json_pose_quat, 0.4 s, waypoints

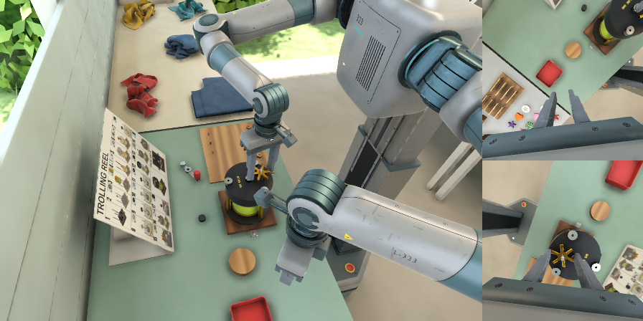R 414 100 191, 1 0 -100, 97 26 1, 59. L 452 431 265, 0 0 -100, -63 -77 0, 31. Base. Camera 626 639 874, -18 -65 -74, -97 23 3
{"right": {"position": [0.414, 0.100, 0.191], "rotation": [0.003, 0.610, 0.792, 0.002], "gripper": 0.059}, "left": {"position": [0.452, 0.431, 0.265], "rotation": [0.000, 0.942, -0.337, -0.001], "gripper": 0.031}, "base": [0.000, 0.000, 0.000]}

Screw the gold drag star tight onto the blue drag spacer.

{"right": {"position": [0.415, 0.101, 0.191], "rotation": [0.001, 0.654, 0.757, 0.001], "gripper": 0.052}, "left": {"position": [0.453, 0.431, 0.265], "rotation": [-0.001, 0.942, -0.337, -0.001]}}
